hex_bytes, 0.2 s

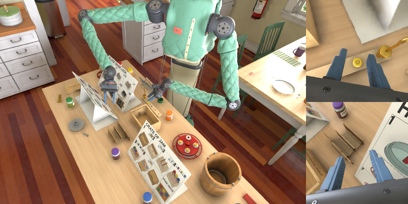R -254 1055 975, 2 74 -67, -100 0 -2, 46. L 27 1202 1168, -66 75 -6, -8 1 100, 37. Base. Camera 2053, 4 73 68, 100 -5 0

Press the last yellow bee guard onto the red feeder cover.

80280180580080080095D7EA8508367E97E8813A9F800800800
